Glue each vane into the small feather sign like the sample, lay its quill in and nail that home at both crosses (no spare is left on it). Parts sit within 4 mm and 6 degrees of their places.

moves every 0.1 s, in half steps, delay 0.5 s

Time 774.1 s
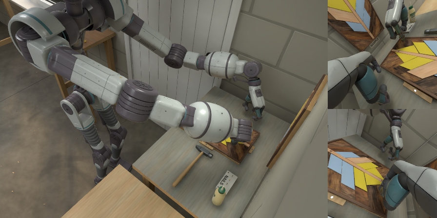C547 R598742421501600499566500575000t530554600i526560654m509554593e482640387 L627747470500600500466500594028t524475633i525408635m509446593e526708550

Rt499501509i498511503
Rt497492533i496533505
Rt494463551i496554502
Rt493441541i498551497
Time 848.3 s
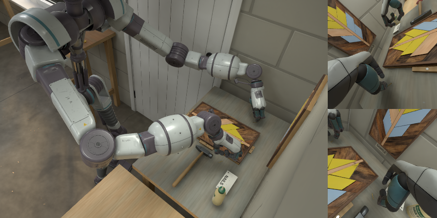C547 R581744402500600499594499466007t524539633i526578636m509554593e450677366 L637751469524596486499515599004t522459653i524424655m509446593e528706550

Lt501540496i500464495
hold
hold
hold
hold
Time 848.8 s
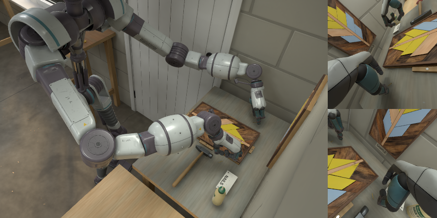C547 R581744402500600499594499466007t524539633i526578636m509554593e450678366 L637751469524596486499515599051t521489656i521391657m509446593e528706550

hold
hold
hold
hold
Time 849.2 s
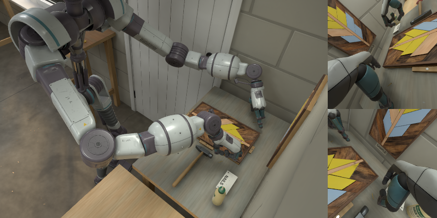C547 R581744402500600499594499466007t524539633i526578636m509554593e450678366 L637751469524596486499515599084t522514652i522372653m509446593e528706550

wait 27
Rt500499502i500502503m500500502
Rt501489511i499514513m499502516
Rt501471519i500533519m498516541
Rt501461517i504543513m499553555
Rt498462507i506531504m501564541
Rt497477499i507514499m502555517
Rt497488497i504506498m502529502
Rm501513500
Ri501503499
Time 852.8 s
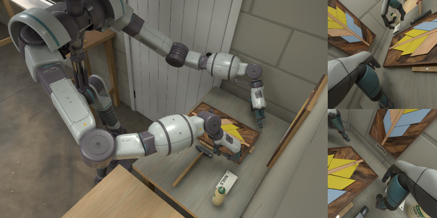C547 R581744402500600499594499466061t525511653i526613656m507573638e450678366 L637751469524596486499515599084t522514652i522372653m509446593e528706550

R498500501t500505501i501497501m500499500 Lt500494502i500501501
R478496504499508498500t500509502i500491502m500494500 L501502502t500490501i500505501
R452492508499516496500t500512501i500489501m500491500 L501504502500498500500t500488501i500508501
R426492510497524497500t500511501i500489500m500490500 L498504501t500488500i500509501
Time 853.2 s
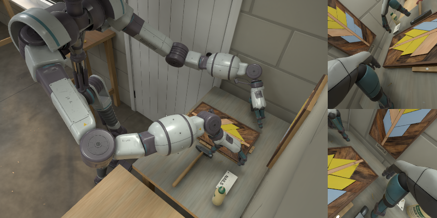C547 R581744402500600499594499466119t522487652i533629654m509629655e450678366 L637751469524596486499515599084t522514652i522372653m509446593e528706550

R408494513496528495500t500511500i500490500m500489500e446514474 L498502499t500489500i500510500
R400502515496530495500t500510500i500490500m500489500e446518479 L499502498500498500500t500489500i500510500
R404508514496530495500t500511500i500490500m500489500e450522486 L500504500t500491499i500510500
R420514513497526497500t500511500i500490500m500490500e464524492 L500508500t500490493i499510498
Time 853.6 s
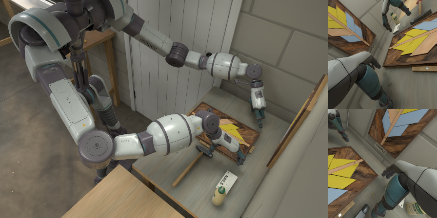C547 R577744403502600499592498460107t521495653i533621655m509624655e446679364 L637752469523596486498515599072t522504653i522377654m509446593e528706550

R443514511498520499500t500510500i500490500m500490500e476518497 L500506500500498500500t502489485i500510492
R468510505t500509500i500489500m500489500 L500506500t502490483i501510487
R488502503499504502500t500508500i500489500m500489500 L502500499t502494487i503509484
Rt500509500i500495500m500489500 L500504500502498499500t501494494i503509489
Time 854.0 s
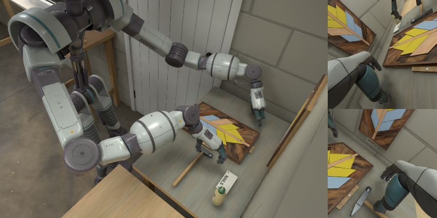C547 R557743405507600496581492442080t521509654i533607655m509610655e434683359 L636752469524596486497515599052t522490653i522390655m509446593e527706550

Rt500507500i500495500m500495500 L500508500t500492498i502509495
Rt500502500m500495500 L500506500500498500500t500490500i501509499
Rm500498500 L500504500t500493500i501510500
Rt501507499i500495499m500495499 L500504500500498500500i501510500
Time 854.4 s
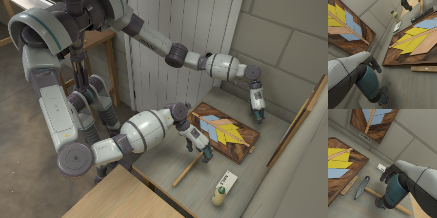C547 R549745406508600494575490435054t521521654i533594655m509596655e431685358 L637753469524596487496515599031t524477635i523406641m509446593e527707550

Rt500502500i500499500m500499500 L500504500t500496500i501506500
Rt500501500 L500504500t500494500i501504500
L500506500t500503499i500502499
L500506500t500497497i501509496m500500498
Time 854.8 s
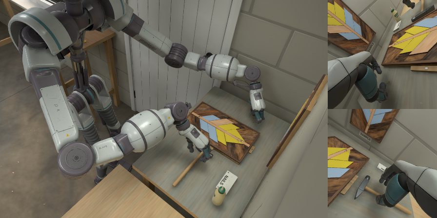C547 R549745406507600494575491435043t521526654i533589655m509589655e431685358 L637755469524596487495514599015t524467634i526417636m509446593e526707550

L500506500t500501500i500501500m499500500
Lt500497500m500500501
L498504501t499497501m500500501
L500504500t500496499i500503499m500500499
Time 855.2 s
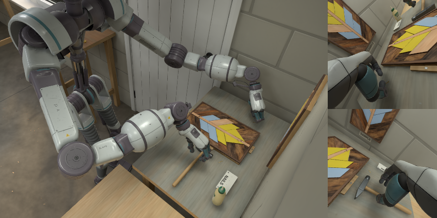C547 R548745406507600494575491435039t522528653i533588655m509588655e431685358 L637756469524596488494514599007t524463634i527424636m509446593e526708550

L500506500t500499500i500499500m500500499
L500506500t500499500m500500501
L500506500m500500501
L500504500
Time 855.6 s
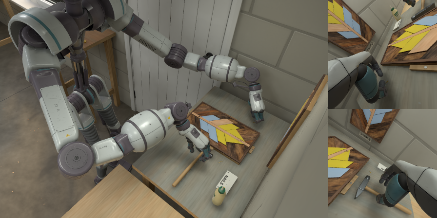C547 R548745406507600494575491435039t522528653i533588655m509588655e431685358 L637756469524596488494514599005t524461633i527426635m508446593e526708550

L500504500
L500504500
L500504500
L500504500
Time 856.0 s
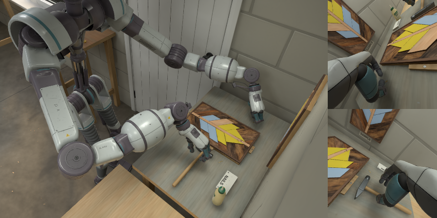C547 R548745406507600494575491435039t522528653i533588655m509588655e431686358 L637758469524596488494514599003t524459633i527425635m508446593e526708550

L500506500
L500506500
L500504500
hold
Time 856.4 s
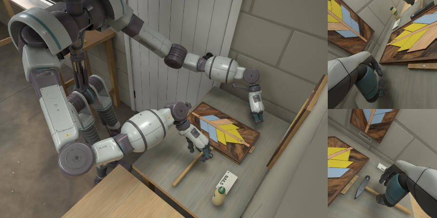C547 R548745406507600494575491435039t522528653i533588655m509588655e431686358 L637759469524596488494514599003t524459633i527425635m508446593e526708549

hold
hold
R499520498 L500508500
R501540498 L500516500
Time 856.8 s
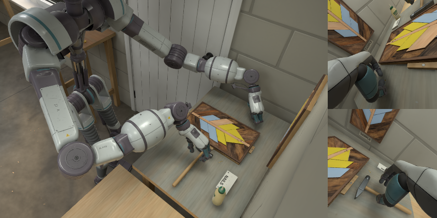C547 R548745406507600494575491435039t522528653i533588655m509588655e431685358 L637760469524596488494514599003t524459633i527425635m508446593e526708549

R499546498 L500522500
R501534498 L500516500
R500528500 L500508500
R500524500
R500516500
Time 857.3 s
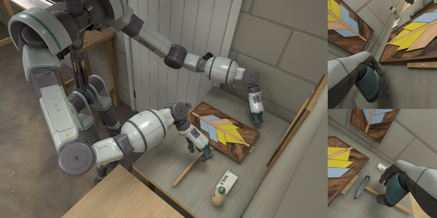C547 R548748406506600494575491435039t522528653i533588655m509588655e431687359 L636761469524596488494514599003t524459633i527425635m508446593e526709549

Lt501500501
Lt501500502
hold
Lt501499501i500502500
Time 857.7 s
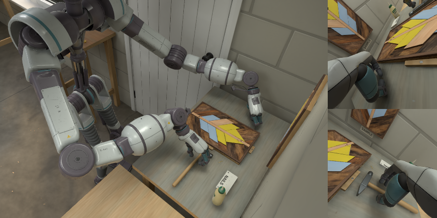C547 R549755406507600494575491435039t522528653i533588655m509588655e430690361 L636763469524596488494514599003t524458632i527425635m508446593e525709548

Rt500499500 Lt501496500i500505500
hold
Li501505500
Lt501498501i501505500
Rt500498500 Lt500498501
Lt500497500i500504500
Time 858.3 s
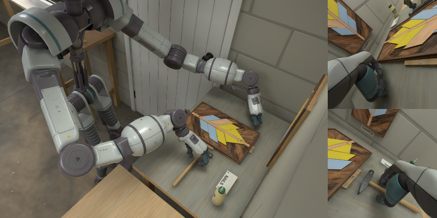C547 R548756406506600494575491435039t521529653i533588655m509588655e430691361 L636763469524596488494514599001t523457633i527426635m508446593e525709548

Lt500496500
Lt500496500
Lt500499499i500501499m500500499
Lt501498498i501503498m500501496
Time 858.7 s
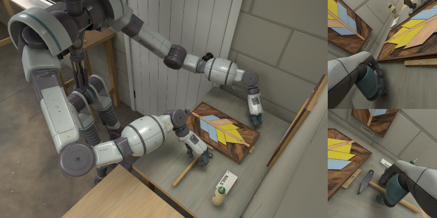C547 R549756406506600494575491435039t521528653i533588655m509588655e430691361 L636763469524596488494514599000t524453633i528432635m508446593e525709548

hold
Lt501497499m500500496
Rt500499501 Lm500500496
hold
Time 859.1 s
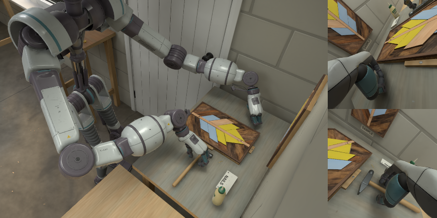C547 R549756406507600494575491435039t521528653i533588655m509588655e430691361 L636763469524596488494514599000t524451634i528433635m508446593e525709548

Lm500500496
hold
Lm500500496
L500502500
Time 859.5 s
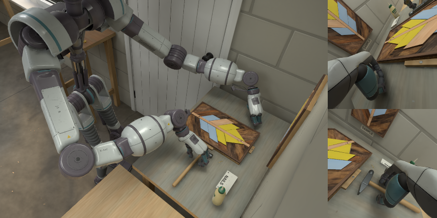C547 R549756406507600494575491435039t521528653i533588655m509588655e430691361 L636763469524596488494514599000t524452633i528433635m508446588e525709548

Rt501498500 L500498500m500499498
L502494499
L502490499t500498499i500503500
L500486500t500499499i500502500m500500502
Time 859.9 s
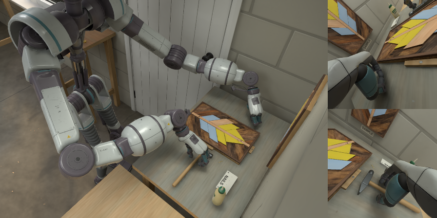C547 R549756406507600494575491435039t521528654i533588655m509588655e430691361 L636763469524596488494514599000t524451633i528433635m508446584e525709548

L500484500m500500503
L501478502t500498499i500502499
L500474500m500500502
L500482500
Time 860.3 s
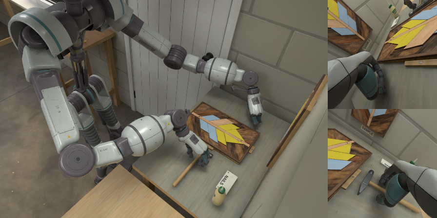C547 R549756406506600494575491435040t521528653i533588655m509588655e430691361 L637762469524596488494514599000t524452633i528434635m508445581e526709549

Rt501499500 Lm501500500
Lt501497499i501503499m500500499
Lm500500498
Lt500498499i500501499
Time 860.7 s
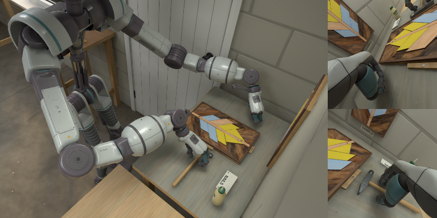C547 R549756406507600494575491435040t521527653i533588655m509588655e430691361 L637758469524596488494514599000t524452633i528435635m508445584e526708550

Lt500498499i500502499m500500501
Rt500503500i500496500m500496500 L502504499499500504500t500499499i500501499
Rt500505500i500494500m500495500 L504508499502500514500t500502500i499497500m500500503
Ri500494500m500495500 L508510498502502522500t500506500i499492500m500499505
Rt500505500i500494500m500494500 L510510497502504527500t500507500i499491500m500499505
Rt500504500i500494500m500495500 L510514499504502526500m500499504
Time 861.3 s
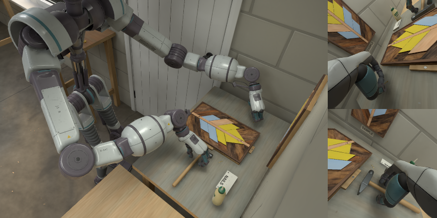C547 R549756406507600494575491435040t521527653i533588655m509588655e430691361 L636756469524596488494514599000t524451633i528435635m509445583e526708550

Rt500504500i500494500m500494500 L506512498504502522500m500500503
Rt500505500i500494500m500494500 L502510499503502516500
Rt500505500i500494500m500494500 L502510499m500501502
Rt500505500i500493500m500494500 L502512499
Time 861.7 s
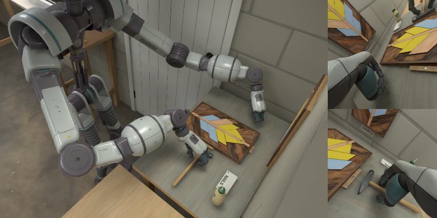C547 R549756406507600494575491435031t521531653i533582655m509583655e430691361 L637758469513598488494513599000t524455633i527429635m509445588e532700543

Rt500505500i500498500m500500499 L500514500
Rt500506500i500500499 L501512502m500500501
Rt500506500m500502500 L500514500
Rt500507499 L502512499
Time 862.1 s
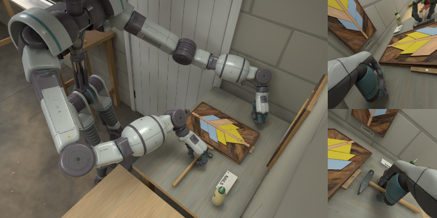C547 R549756406507600494575491435019t521535653i534574655m509575655e430691361 L637760469498599489494511599003t524459633i527425635m509445591e538689535

Rt501508498i499495499m500497499
Rt502520492i498488496m499491495
Rt504532486i497482493m499485492
Rt504535484i496481492m499485492 Lt501500501
